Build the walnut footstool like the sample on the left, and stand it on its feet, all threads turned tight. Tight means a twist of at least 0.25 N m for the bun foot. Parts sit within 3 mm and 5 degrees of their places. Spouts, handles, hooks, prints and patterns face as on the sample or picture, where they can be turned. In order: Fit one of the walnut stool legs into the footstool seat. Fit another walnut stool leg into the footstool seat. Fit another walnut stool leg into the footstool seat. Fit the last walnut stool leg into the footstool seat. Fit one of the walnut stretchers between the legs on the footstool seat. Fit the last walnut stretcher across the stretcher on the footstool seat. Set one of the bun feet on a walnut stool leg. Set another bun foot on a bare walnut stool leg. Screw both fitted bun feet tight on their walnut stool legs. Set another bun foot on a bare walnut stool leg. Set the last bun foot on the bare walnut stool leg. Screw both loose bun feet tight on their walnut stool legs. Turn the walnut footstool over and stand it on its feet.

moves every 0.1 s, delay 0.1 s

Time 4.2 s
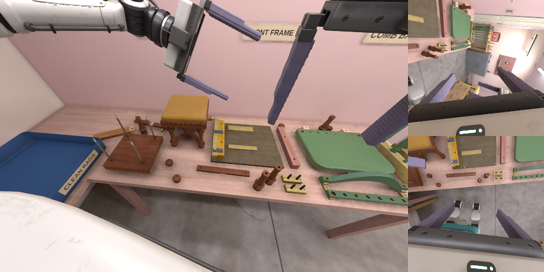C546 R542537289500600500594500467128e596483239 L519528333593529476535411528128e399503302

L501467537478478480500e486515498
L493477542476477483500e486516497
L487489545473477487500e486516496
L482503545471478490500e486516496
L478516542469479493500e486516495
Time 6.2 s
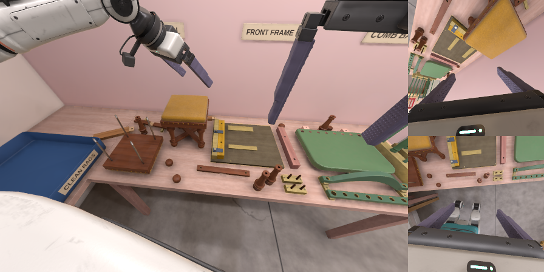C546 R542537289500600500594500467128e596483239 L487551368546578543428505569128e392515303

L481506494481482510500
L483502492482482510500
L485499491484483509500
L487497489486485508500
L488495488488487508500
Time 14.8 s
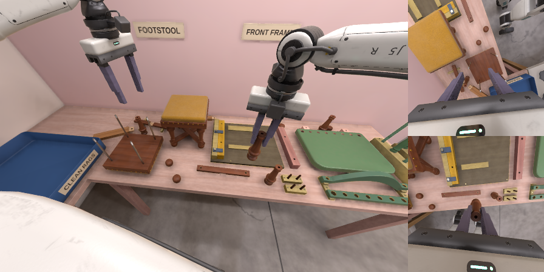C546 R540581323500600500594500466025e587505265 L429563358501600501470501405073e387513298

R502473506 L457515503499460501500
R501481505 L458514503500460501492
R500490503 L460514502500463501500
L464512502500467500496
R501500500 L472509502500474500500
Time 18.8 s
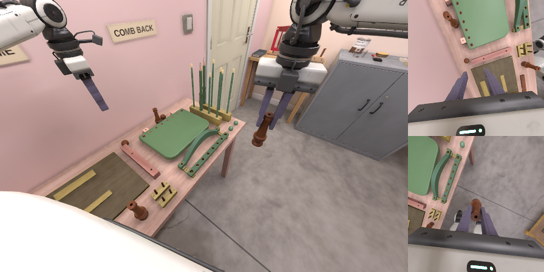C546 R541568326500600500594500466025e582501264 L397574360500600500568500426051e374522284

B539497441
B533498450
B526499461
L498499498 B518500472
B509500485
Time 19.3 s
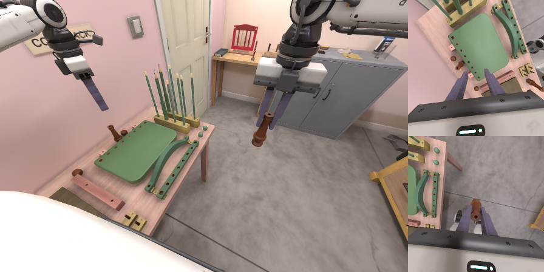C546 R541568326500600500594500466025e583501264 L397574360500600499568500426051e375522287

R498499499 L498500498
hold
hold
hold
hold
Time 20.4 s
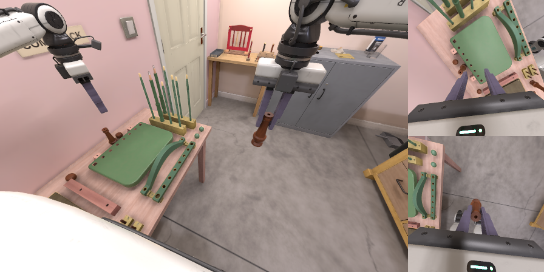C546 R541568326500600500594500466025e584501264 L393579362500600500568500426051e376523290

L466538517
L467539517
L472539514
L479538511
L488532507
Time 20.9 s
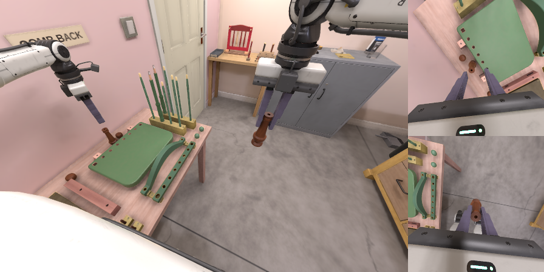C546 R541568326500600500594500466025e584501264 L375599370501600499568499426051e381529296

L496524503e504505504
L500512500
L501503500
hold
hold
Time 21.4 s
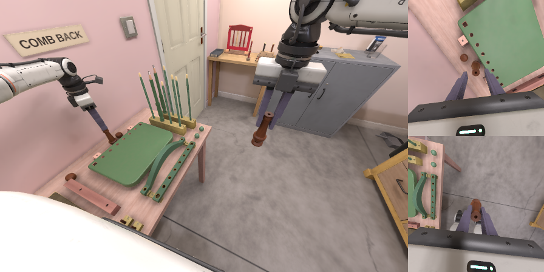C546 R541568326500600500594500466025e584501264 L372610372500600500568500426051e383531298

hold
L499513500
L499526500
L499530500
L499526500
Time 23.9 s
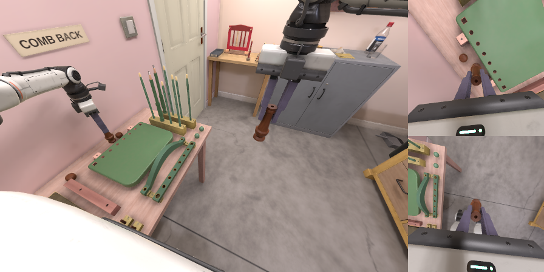C546 R541560326500600500594500466025e583499264 L372614372500600500568500426025e383534298

L526460486
R500500499 L536471480
L543480477
L546485476
L547487475
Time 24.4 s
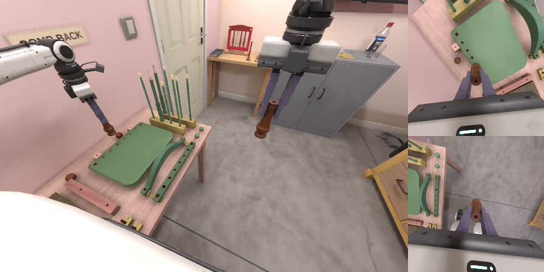C546 R541558326500600500594500466025e582498264 L387595364499600501568501426025e375528289

L547487475
L546487475e499494497
L547487475
L547487475
L547487475
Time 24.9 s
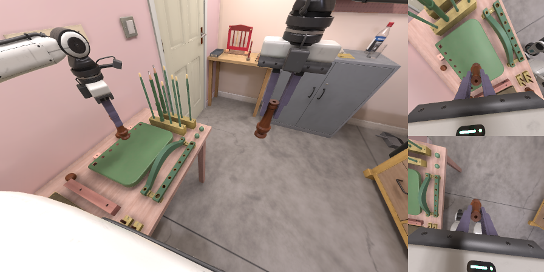C546 R541558326500600500594500466025e582498264 L412587350500600501568501426025e373526286

L547487476
L547487476
L547487475
L547487475e517483515
L546487475e520481516
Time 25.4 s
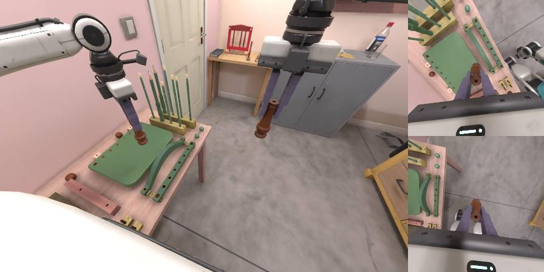C546 R541558326500600500594500466025e582498264 L438580337500600501568501426025e378521292

L546486476e523479516
L547487476
L547487476
L546487476
L546487476
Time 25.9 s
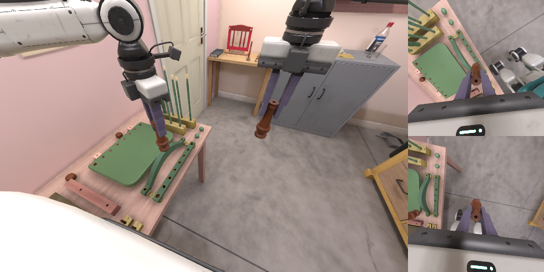C546 R541558326500600500594500466025e582498264 L464573323500600500568500426025e392510301

L545487476e537478511
L543487477e537478508
L539488479e535482506
L531491484
L521494489
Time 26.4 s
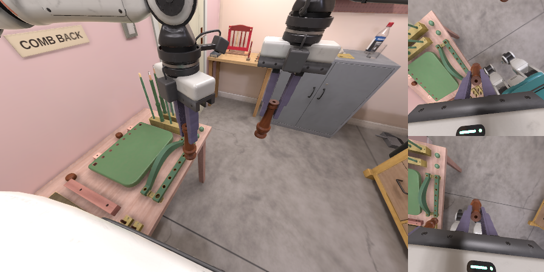C546 R541558326500600500594500466025e582498264 L487566311500600500568500426025e412499307

L510496495
hold
L500500500
hold
R500501500
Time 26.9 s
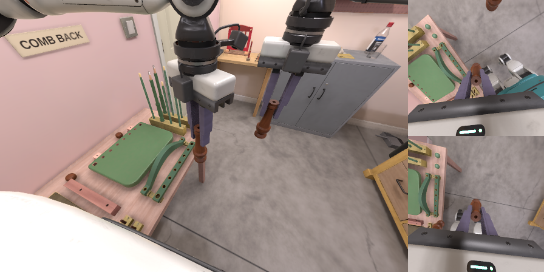C546 R541558326500600500594500466025e582498264 L493564308500600500568500426025e418497308

R500507500 L501500501
R501513500
R501514501 L501500501
R500511501
R500506500
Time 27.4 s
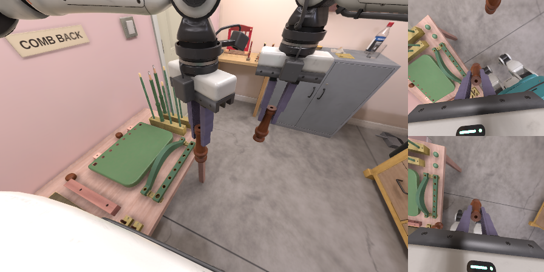C546 R541563326500600500594500466025e583500264 L494564308500600500568500426025e418498308

L500500500
hold
hold
B498500501
B494500505
B489500511
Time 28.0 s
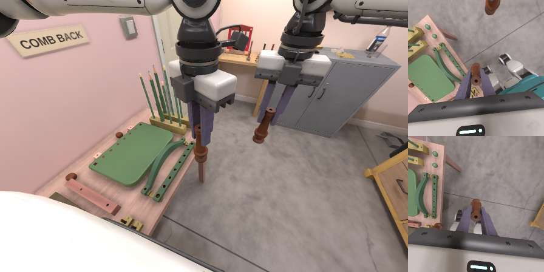C546 R541564326500600500594500466025e584500264 L494564308500600500568500426025e418497308

B483500517
B477499523
B471499528
R499499499 L499499499 B465499533
B460499538
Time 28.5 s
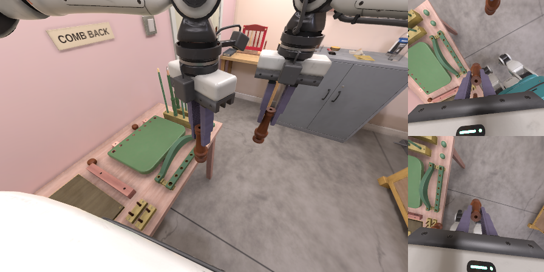C546 R541564326500600500594500466025e585500265 L494564308500600500568500426025e420498311

B456498543
B452498547
R500500500 B447498551
B443497555
L499499499 B440496559
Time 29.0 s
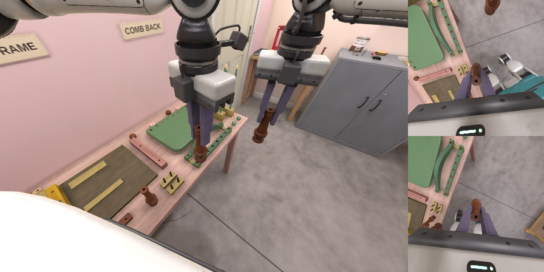C546 R541565326500600499594500466025e585500265 L493564308500600500568499426025e421498312

B437496562
B434496564
B431496566
B430496568
B429496570
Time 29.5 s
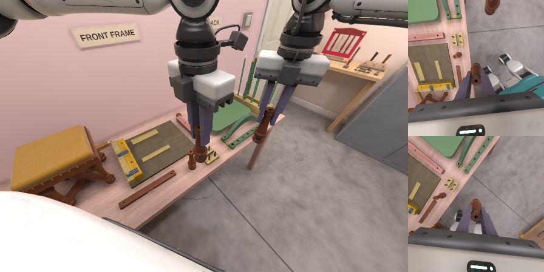C546 R541565326500600499594499466025e586500266 L493564308501600500568499426025e422498313

R500499500 L500500500 B428495570
B428495570
B428495570
B428495570
B429496569
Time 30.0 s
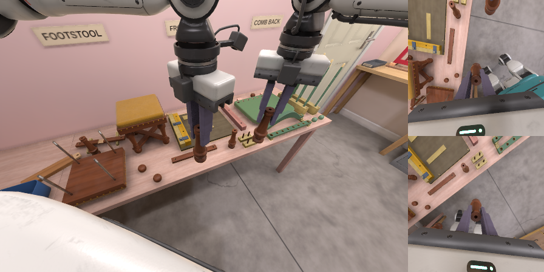C546 R541564326500600500594499466025e583500264 L493564308501600500568499426025e418498308

B431496567
B434496565
B436496562
B439497559
B443497556
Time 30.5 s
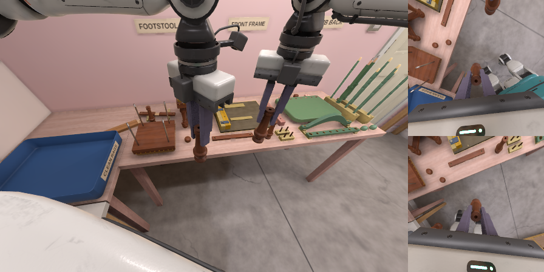C546 R541564326500600500594499466025e585500266 L493564308501600500568499426025e421498313

B446497553
B450498548
R501500500 B455498544
L501500500 B460498539
B465499534
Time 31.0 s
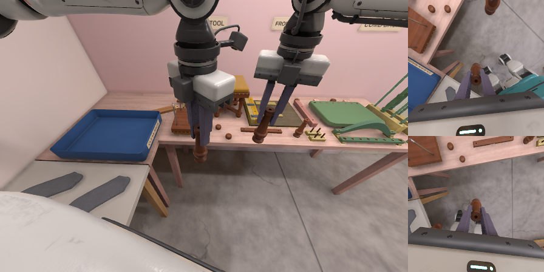C546 R541564327500600500594500466025e585500265 L493564308501600500568500426025e420498311

R501500500 B470500529
B475500524
R501500500 B481499518
L502500501 B487499513
L502500501 B493500507
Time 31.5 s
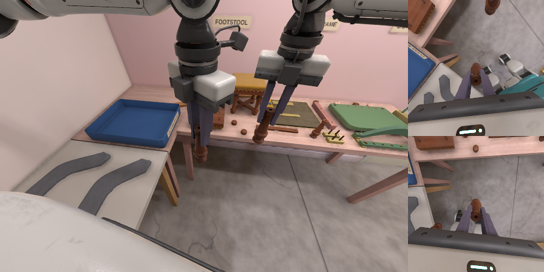C546 R541564326500600500594500466025e584500265 L493564308501600500568500426025e419498309

B500501503
B508500502
B516500504
B525500507
B533500510
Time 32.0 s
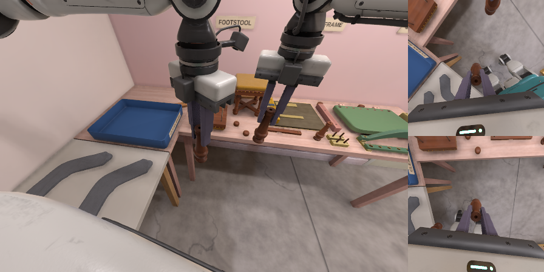C546 R541564326500600500594500466025e583500263 L494564308500600500568500426025e418498307

R500501501 B541501513
B547501515
B553501516
B559501518
B563501519
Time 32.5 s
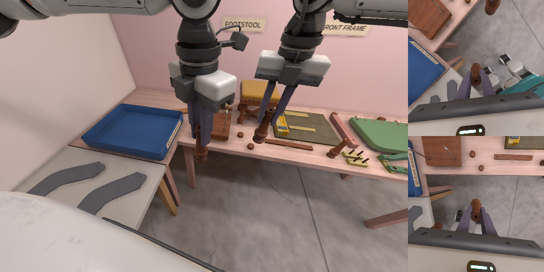C546 R541564326500600500594500466025e583500261 L494564308500600500568500426025e418498306

B566501520
B568501521
B568501522
B568502521
B567502520
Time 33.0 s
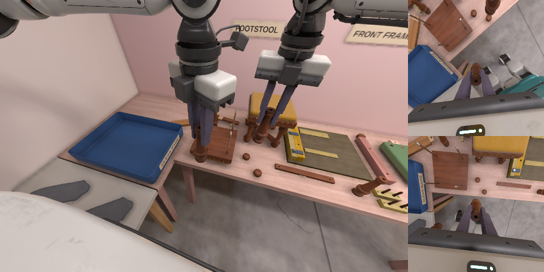C546 R541564326500600500594500466025e583500260 L494564308500600500568500426025e418498305

B564501520
B560501519
B556501517
B550501515
B543500513
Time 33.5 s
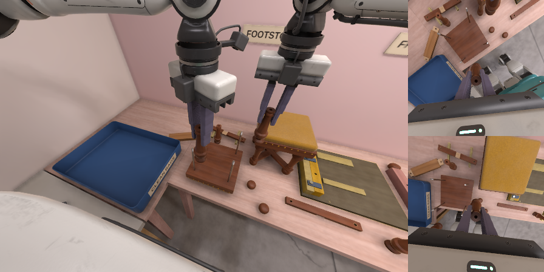C546 R541565326500600500594500466025e583500261 L494565308500600500568500426025e418498306

B536500511
B529500509
B520500506
B511500504
hold
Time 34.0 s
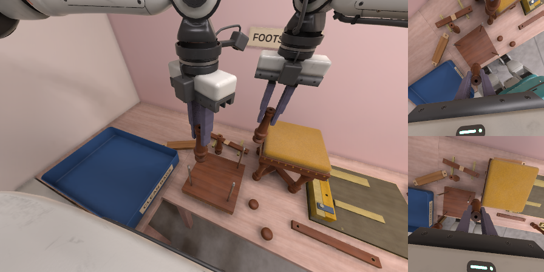C546 R541565326500600499594500466025e583500263 L494565308500600499568499426025e418498307

hold
hold
hold
hold
R492504505 L493504502
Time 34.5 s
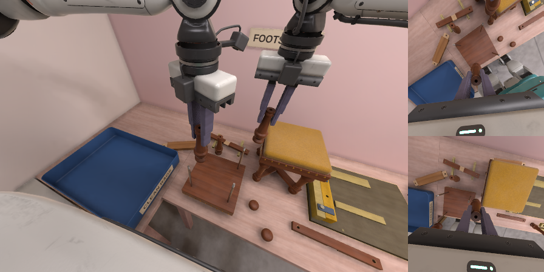C546 R541564326500600500594500466025e584500264 L494565308500600500568500426025e418498308

R484508510 L486508504
R482509511 L485509505
R486507508 L488507503
R493504504
L499500500
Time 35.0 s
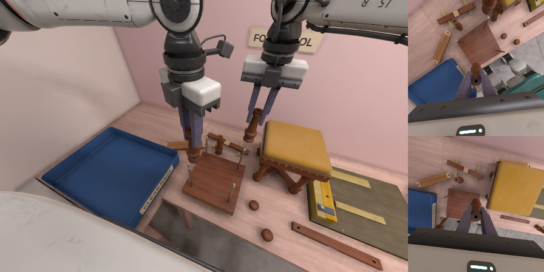C546 R534568330500600499594500466025e577503268 L488568310501600500568499426025e413501308

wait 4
L500500500
hold
hold
R497504492 L493505495
R495509484 L487509490
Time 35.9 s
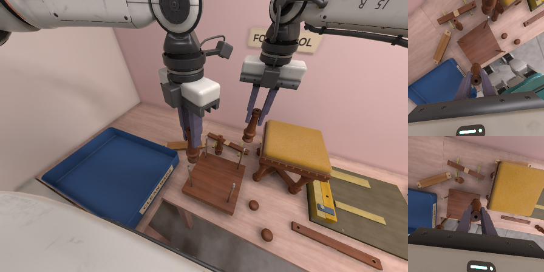C546 R534569330500600500594500466025e577503269 L487568310500600500568500426025e412501308

R495509486 L489510491
R497508493 L494509495
R500509498 L498510499
R500510500 L500509500
R500510500 L500509499
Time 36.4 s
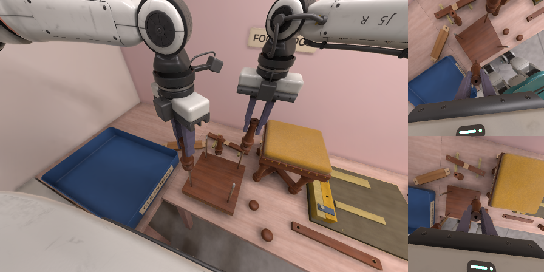C546 R533574325500600500594500466025e581504268 L483575307500600500568500426025e408504308

R500510499 L500509499
L500506500
hold
R500500500
hold
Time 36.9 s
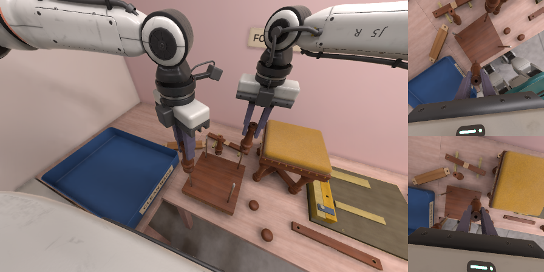C546 R532577325500600500594500466025e581505268 L483577307500600500568500426025e408505308

R500502500 L500502500
R500514500 L500514500e501502501
R500528500e501509503 L500528500e502507504
R500539500 L500538500e504514508
R500543499 L500543500e505517509
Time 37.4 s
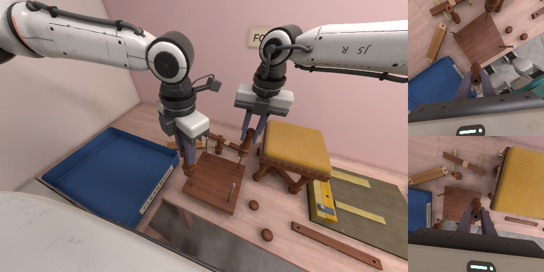C546 R532588326500600500594500466025e581509270 L483588307500600500568500426025e409508310

R500544499 L500544500e506518509
R500542499 L501541500e506517508
R500534499 L501533500
R500525499 L500524500
R500516499 L500515500
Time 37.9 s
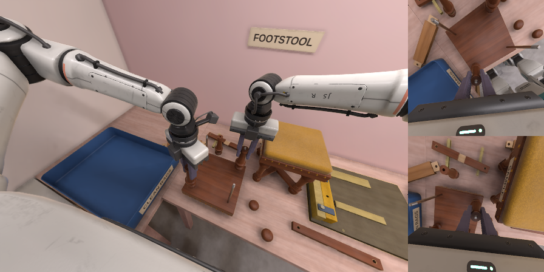C546 R532607325500600500594500466025e581517272 L484607307500600500568500426025e412516314

R500511499500500500526 L500510499500500500526
L500505500
hold
R500500500
hold
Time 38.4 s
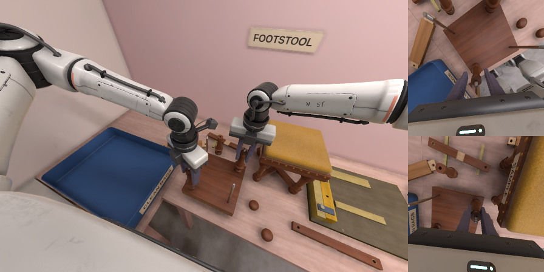C546 R533611325500600500594500466035e581520273 L484611307500600500568500426051e413518315

hold
hold
hold
R499484500 L500486500
R499468501 L500472500
R500456500 L499462500
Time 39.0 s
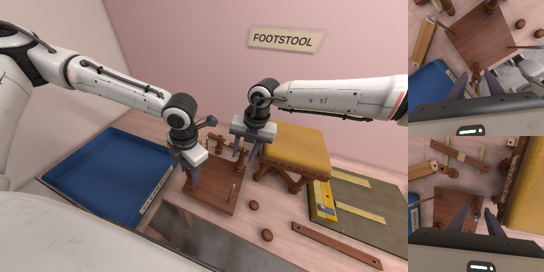C546 R532606325500600500594500466051e581519273 L484607307500600500568500426051e412517314

R500450500 L498457503e492481491
R501447500500501500500 L495460515e489483490
R504449499500503500500 L491470528
R519465493499505500500 L488487538
R536483486499506500500e527487479 L486502544
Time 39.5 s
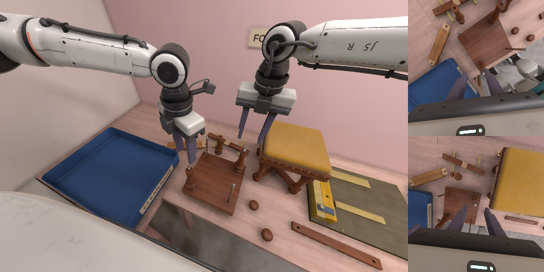C546 R534580325500600501593500463051e582507269 L481588315501600500568499426051e407510310

R547497482500506500500 L486510546
R550504480500505500500 L486511545
R550507480499505500500 L485512546
R550507480499506500500 L485512546e503507503
R550506480499506499500e529503469 L486511546e506506504
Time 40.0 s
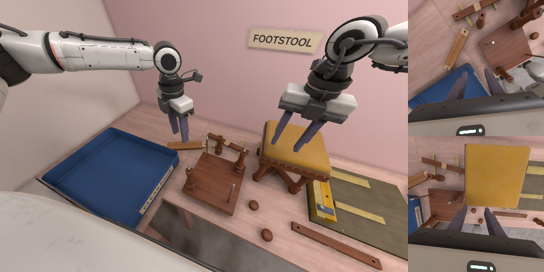C546 R560579315500600500588501453051e601505255 L472593340500600499568499426051e404516310

R550506480499505499500e526504468 L487511544e508508506
R550506480500505500500e525507468 L489517536e508510506
R551507480500505500500e523509467 L492523526e507511506
R550507480499505499500 L497523514
R550506480499506499500 L499519505
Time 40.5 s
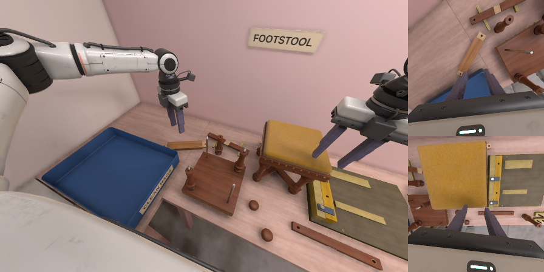C546 R588583304500600500583501445051e616509236 L466602359500600499568499426051e408521314

R550506480500506500500 L500511501
R550506480500505499500
R550506480500505499500e510510473
R550507481500505499500e508509475 L500500500
R548511482500505499500e506509480
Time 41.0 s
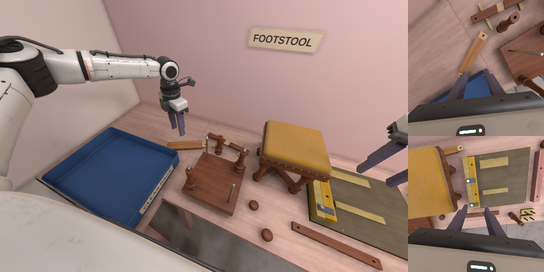C546 R615586293500600500577500436051e624515219 L466606360500600500568500426051e409523314

R543518482499505500500
R529530488
R514539495500502499500
R504535499
R501525500
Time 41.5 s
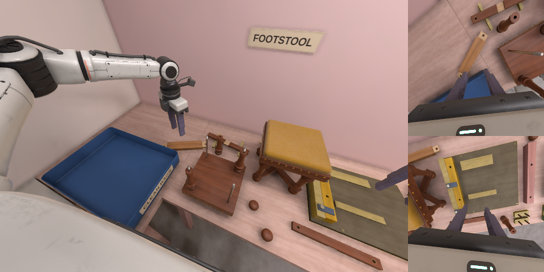C546 R632601286500600500573500431051e627522212 L466606360500600500568500426051e408523314

R500513500
hold
hold
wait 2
B499500499
B499500490
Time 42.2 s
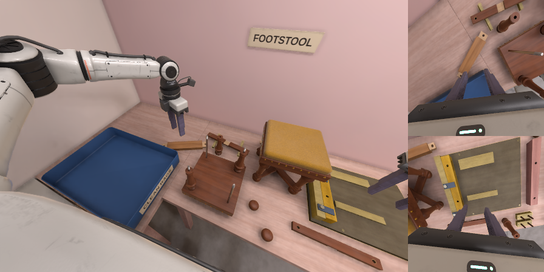C546 R632606286500600500573500431051e627524213 L466606360500600500568500426051e408523314

B499500475
R501500499 L502500500 B499500458
B499500445
R501500498 B499500437
B499500436
